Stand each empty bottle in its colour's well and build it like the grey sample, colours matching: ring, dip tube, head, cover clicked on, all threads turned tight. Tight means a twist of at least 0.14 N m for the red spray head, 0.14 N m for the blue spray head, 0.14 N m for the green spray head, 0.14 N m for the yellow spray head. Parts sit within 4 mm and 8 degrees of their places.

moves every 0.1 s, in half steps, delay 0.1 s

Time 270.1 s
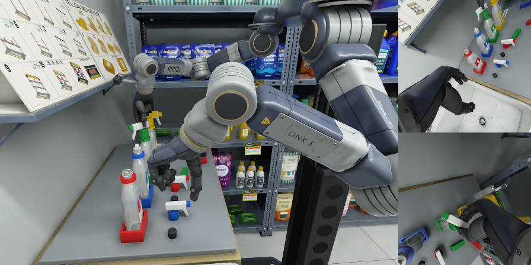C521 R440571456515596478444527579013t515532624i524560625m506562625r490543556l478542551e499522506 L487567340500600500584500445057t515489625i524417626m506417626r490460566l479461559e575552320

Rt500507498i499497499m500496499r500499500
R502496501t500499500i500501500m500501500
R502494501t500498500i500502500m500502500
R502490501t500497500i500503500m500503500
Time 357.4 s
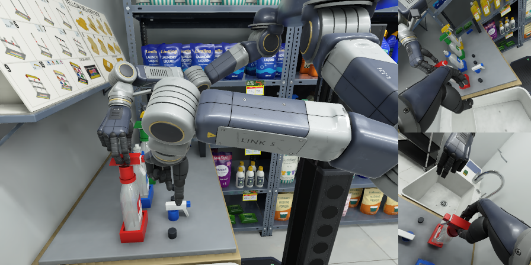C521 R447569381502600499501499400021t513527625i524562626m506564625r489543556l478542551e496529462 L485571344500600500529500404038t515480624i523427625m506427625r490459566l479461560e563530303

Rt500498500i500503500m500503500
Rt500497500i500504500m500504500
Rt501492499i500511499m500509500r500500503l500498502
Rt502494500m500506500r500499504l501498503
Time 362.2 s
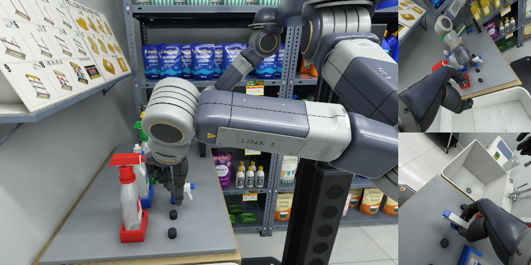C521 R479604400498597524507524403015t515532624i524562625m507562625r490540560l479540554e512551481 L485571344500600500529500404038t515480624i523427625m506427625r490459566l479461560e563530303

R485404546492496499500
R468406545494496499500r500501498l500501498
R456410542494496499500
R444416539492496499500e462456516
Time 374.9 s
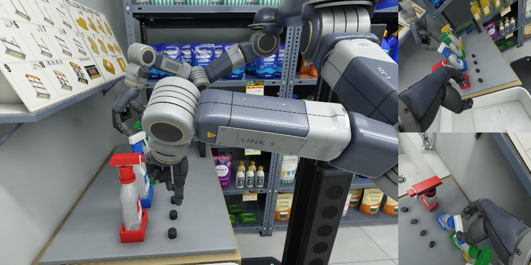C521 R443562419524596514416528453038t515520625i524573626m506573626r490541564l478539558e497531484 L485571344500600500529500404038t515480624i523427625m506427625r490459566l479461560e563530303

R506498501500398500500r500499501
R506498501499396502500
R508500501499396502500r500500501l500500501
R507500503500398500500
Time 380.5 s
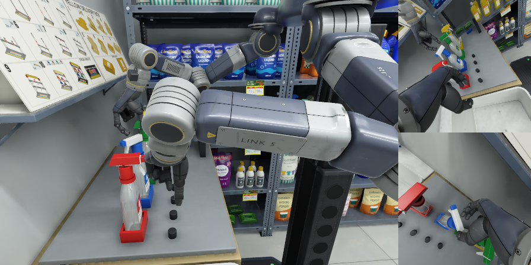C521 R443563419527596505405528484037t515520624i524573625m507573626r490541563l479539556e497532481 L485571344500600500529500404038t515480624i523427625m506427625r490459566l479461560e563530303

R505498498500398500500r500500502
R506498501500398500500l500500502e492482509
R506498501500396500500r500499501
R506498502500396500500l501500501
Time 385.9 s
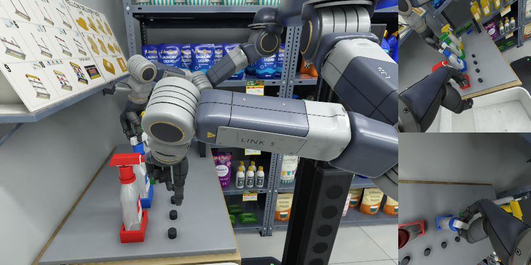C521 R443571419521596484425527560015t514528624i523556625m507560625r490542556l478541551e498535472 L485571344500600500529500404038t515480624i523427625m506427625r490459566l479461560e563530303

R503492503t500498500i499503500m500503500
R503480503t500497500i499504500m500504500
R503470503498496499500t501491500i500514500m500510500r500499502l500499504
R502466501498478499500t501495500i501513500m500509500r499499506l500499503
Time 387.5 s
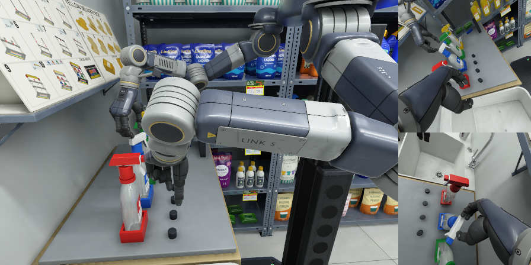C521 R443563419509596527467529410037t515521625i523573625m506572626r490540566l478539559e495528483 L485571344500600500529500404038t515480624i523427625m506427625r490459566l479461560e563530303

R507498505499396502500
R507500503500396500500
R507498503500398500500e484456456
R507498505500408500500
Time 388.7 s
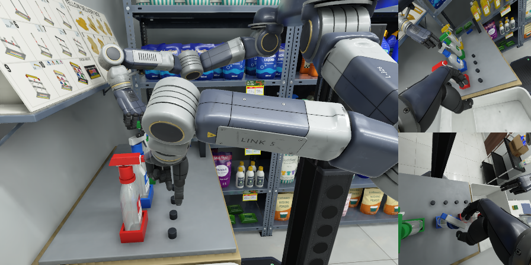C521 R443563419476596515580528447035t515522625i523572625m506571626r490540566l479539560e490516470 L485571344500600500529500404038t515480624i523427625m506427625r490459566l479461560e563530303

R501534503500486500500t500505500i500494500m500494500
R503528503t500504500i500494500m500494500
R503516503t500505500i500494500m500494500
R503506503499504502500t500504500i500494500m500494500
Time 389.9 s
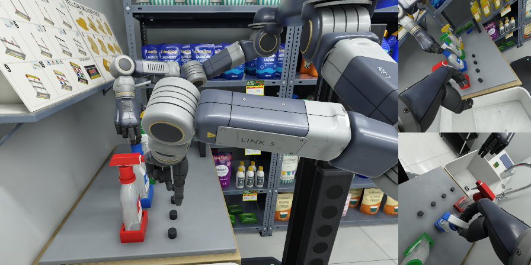C521 R443571419493596527522528407014t515531624i524559625m506561626r490540563l479539557e494526479 L485571344500600500529500404038t515480624i523427625m506427625r490459566l479461560e563530303

R498500504500570500500t505529488r500500497l500500498e508514521
R498500504500568500500r500501497l500500498
R500500504500562500500
R500500504502552501500t509529489i498491496m499482492r500501498l500501498
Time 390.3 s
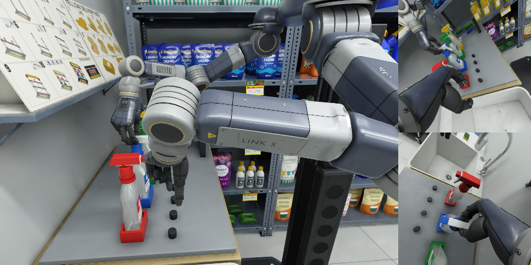C521 R443571418507596526473527408014t511531624i524557625m506562626r490540559l479540554e497531484 L485571344500600500529500404038t515480624i523427625m506427625r490459566l479461560e563530303

R499500506503532499500t512529489i498493497m499483493
Rt515530488m499482492r499501498
hold
Rt517530488i499496498r500501499l500501499
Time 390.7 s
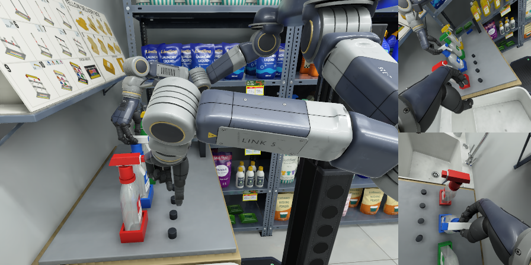C521 R443571418513596523452526416013t507530624i523554624m507564626r490541557l479541552e498533485 L485571344500600500529500404038t515480624i523427625m506427625r490459566l479461560e563530303

R502502505504500500500t513523492m499486494
R502500505504488500500t504508499i500499500m499495499
R505498504504476500500t499499500i500501500m499501500r500499500l500499501
R503498503503480499500t499498500i500501500m499502500
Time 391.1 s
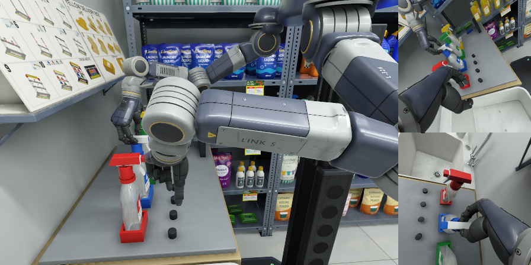C521 R443571419512596524457527414015t508530624i523556624m507564626r490542556l478542551e498532485 L485571344500600500529500404038t515480624i523427625m506427625r490459566l479461560e563530303

R503498503502492501500t499497499i500503500m500504500
R504498502t500496499i500504500m500505500
Rt504490500i500515501m500510500r500499502l501499503
Rt506492501m500510500r500500505
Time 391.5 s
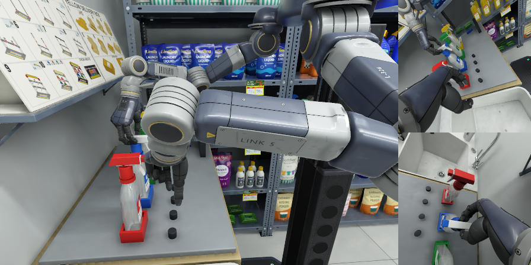C521 R443571419510596526463528411023t507526624i523560624m507568626r490541557l478540552e497532484 L485571344500600500529500404038t515480624i523427625m506427625r490459566l479461560e563530303

Rt506496501i501510501m500508500r500499505
Rt504500500i501504500m500506500l500500502
Ri501503501r499501504
Rr500501504l500500502
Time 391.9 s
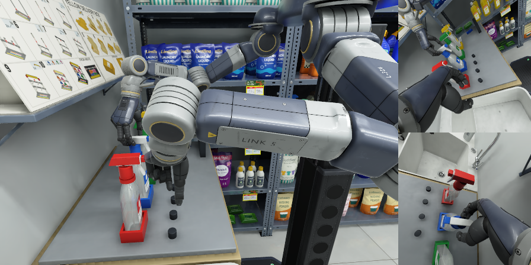C521 R443571419510596526463528411039t514520624i524572625m507576625r490540562l478540555e497531484 L485571344500600500529500404038t515480624i523427625m506427625r490459566l479461560e563530303

Rt501500500i500503500m499503500
Rt501499500i500505500m499503500r500500502l500500502
R503488503i500506500m500499500
R504466502m500496500l500500502
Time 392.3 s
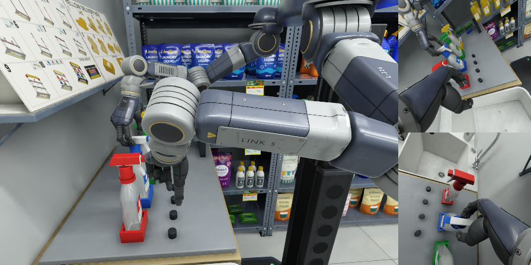C521 R443570419510596526463528411041t515520624i524573625m506579625r490541566l478540558e497531484 L485571344500600500529500404038t515480624i523427625m506427625r490459566l479461560e563530303

R514450504500508500500i500502500
R533446510498518499500i500499500l501500501
R551458524497528501500i500498500e512510538
R560474543497534503500
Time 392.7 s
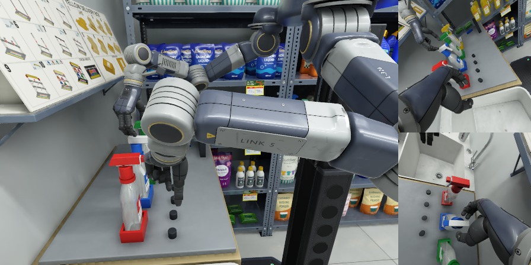C521 R447561420512596524455527415041t515519624i524576625m506575625r490541566l479539559e497530486 L485571344501600500529500404038t515480624i523427625m506427625r490459566l479461560e563530303

R558486558497536503500
R552496566497538501500
R545502572497538501500
R540504574497538501500
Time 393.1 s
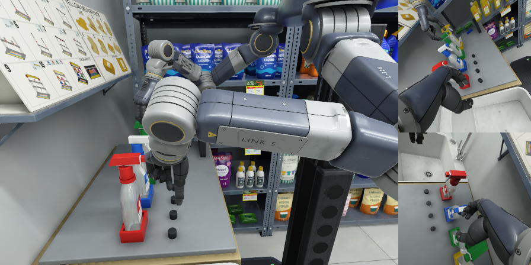C521 R459558432516597518432524430041t515519624i524575625m506575625r490541566l479540559e505537498 L485571344500600500529500404038t515480624i523427625m506427625r490459566l479461560e563530303

R537508575497536503500
R534512578498536504500e560534539
R530514578499536502500e561530535
R527514579499538502500e563532525
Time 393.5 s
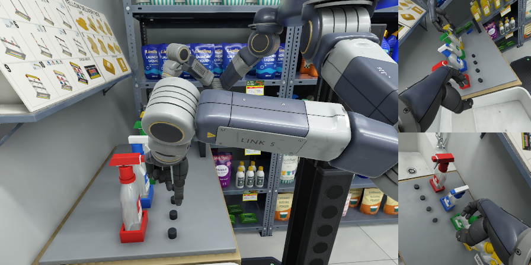C521 R467560448517598511415520452041t515519624i524575625m506575625r490541566l479540559e518547507 L485571344500600500529500404038t515480624i523427625m506427625r490459566l479461560e563530303

R525518578498538504500e566534518
R522520579498536504500
R521522579501536503500
R519526578501536503500
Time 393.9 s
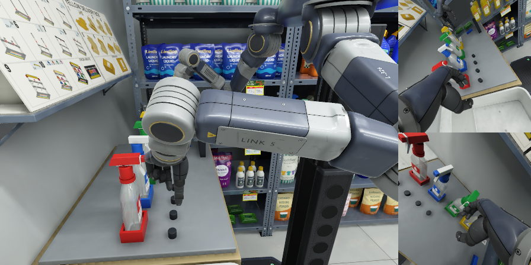C521 R472565465517599504404517478041t515519624i524575625m506575625r490541566l479540559e533554511 L485571344500600500529500404038t515480624i523427625m506427625r490459566l479461560e563530303

R517528577500536504500
R515528576500538504500
R513530575501538503500
R513534575501536503500e556520472
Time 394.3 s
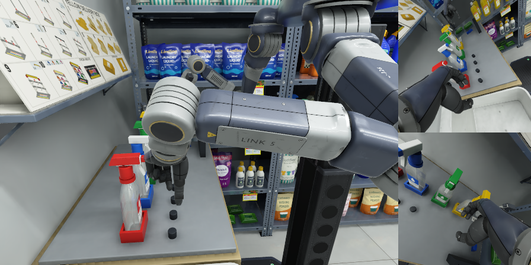C521 R475571482514599499401514506041t515519624i524575625m506575625r490541566l479540559e549562508 L485571344500600500529500404038t515480624i523427625m506427625r490459566l479461560e563530303

R511536575503536503500e551518468
R510536574503538503500e543518460
R508538573502538505500e533516458
R507542570502536505500
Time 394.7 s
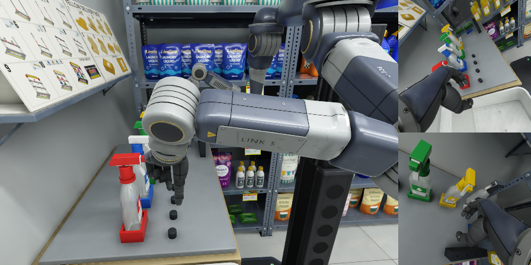C521 R477579498511599496407512534041t515519624i524575625m506575625r490541566l479540559e560566500 L485571344500600500529500404038t515480624i523427625m506427625r490459566l479461560e563530303

R505544570503536503500
R505544570503538503500
R504546567503538503500
R503550564503538503500
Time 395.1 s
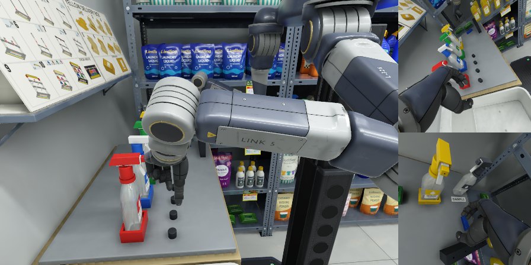C521 R477589513507600495419509559041t515519624i524575625m506575625r490541566l479540559e565569491 L485571344500600500529500404038t515480624i523427625m506427625r490459566l479461560e563530303

R501552564505536504500
R500554561505536504500
R499556558504538502500
R497556558504538502500e491494531
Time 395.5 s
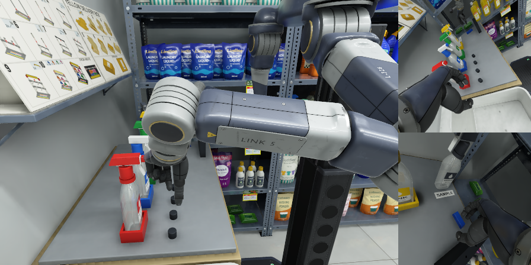C521 R477601526504600496439506579041t515519624i524575625m506575625r490541566l479540559e565569488 L485571344500600500529500404038t515480624i523427625m506427625r490459566l479461560e563530303

R495560552505536504500e488492532
R494562550505536504500
R493560543504534502500
R494556534504532502500
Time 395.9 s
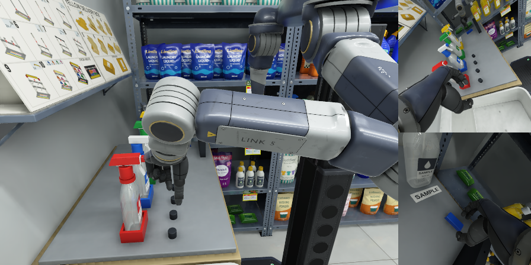C521 R475614538501600498463502593041t515519624i524575625m506575625r490541566l479540559e562568495 L485571344500600500529500404038t515480624i523427625m506427625r490459566l479461560e563530303

R496546524504526502500
R497536516502520501500
R501522509502512501500
R503508503
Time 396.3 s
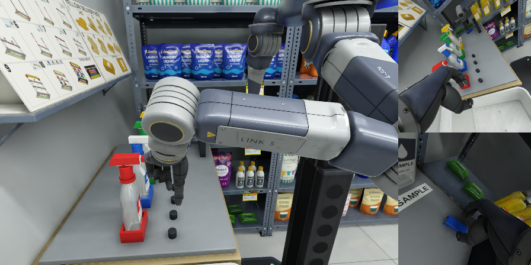C521 R474624543501600500480500598041t515519624i524575625m506575625r490541566l479540559e557566500 L485571344500600500529500404038t515480624i523427625m506427625r490459566l479461560e563530303

R502500501
hold
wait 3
R501500498
hold
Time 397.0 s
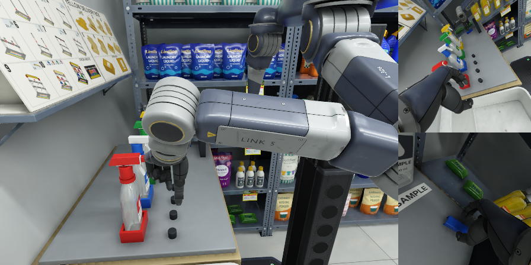C521 R474624543501600500481500598041t515519624i524575625m506575625r490541566l479540559e556566500 L485571344500600500529500404038t515480624i523427625m506427625r490459566l479461560e563530303

hold
R502502501
R502516501499502502500t500504500i500495500m500496500
R502528501
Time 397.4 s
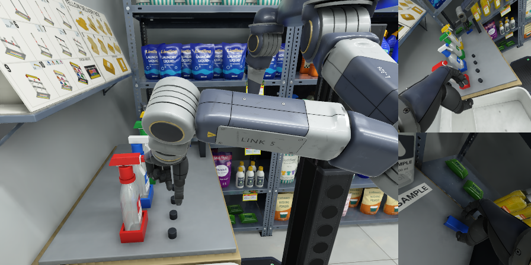C521 R474625543501600500481500598041t515519624i524575625m506575625r490541566l479540559e556566500 L485571344500600500529500404038t515480624i523427625m506427625r490459566l479461560e563530303

R504528502t500504500i500495500m500496500
R502520501t500503500i500496500m500496500
R502512501t500503500i500496500m500496500
R502506501t500503500i500496500m500496500
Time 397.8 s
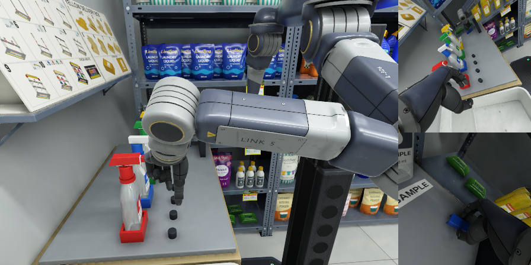C521 R474630543500600500482500598031t515524624i524569625m506570625r490541566l479540559e555566500 L485571344500600500529500404038t515480624i523427625m506427625r490459566l479461560e563530303

R502502501t500504500i500495500m500496500
Rt500504500i500495500m500496500
Rt500501500i500495500m500496500
Rt500501500i500499500m501500500
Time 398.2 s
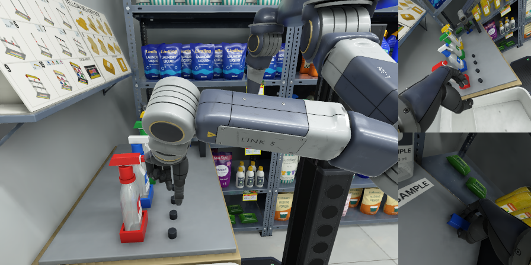C521 R474631543500600500482500598023t515527624i524564626m506565625r490541566l479540559e555566500 L485571344500600500529500404038t515480624i523427625m506427625r490459566l479461560e563530303

Rt500506498i499498499m500499499r500500499l500500499
R503500499t501512497i499497498m500497498r500500497l500500497
Rt501512497i499495498m500496498
Rm500495499r500500497l501500497
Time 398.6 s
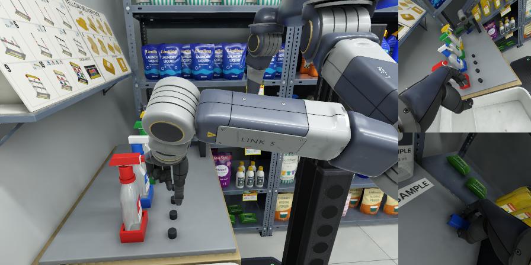C521 R474631543500600500482500598022t515528624i524564625m506565625r490541565l479540558e555566500 L485571344500600500529500404038t515480624i523427625m506427625r490459566l479461560e563530303

R502488501500498500500i499494499r500500497l501501498
R503470499500494500500l501501498
R501454494502484501500r500500497l500500498e519504495
R499442487502474501500e526506490
